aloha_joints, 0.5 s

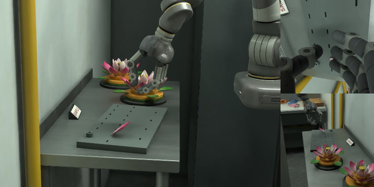R joints -50 12 -15 117 -40 47 -117, 528 225 170, 39 -15 -91, -85 31 -42, 13, tips 0 -20 175, 30 15 177, 0 16 178, -30 16 178. Torso joints 728. Base. Camera 497 1747 527, 2 -97 -25, -100 -3 2
[-0.873, 0.204, -0.260, 2.046, -0.693, 0.825, -2.045, 0.09, 0.000, -0.020, 0.175, 0.030, 0.015, 0.177, 0.000, 0.016, 0.178, -0.030, 0.016, 0.178, 0.728, 0.000, 0.000, 0.000]

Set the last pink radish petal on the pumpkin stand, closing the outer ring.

[-0.902, 0.317, -0.204, 1.970, -0.690, 0.770, -2.011, 0.08, 0.000, -0.019, 0.176, 0.030, 0.017, 0.177, 0.000, 0.017, 0.178, -0.030, 0.017, 0.178, 0.728, 0.000, 0.000, 0.000]
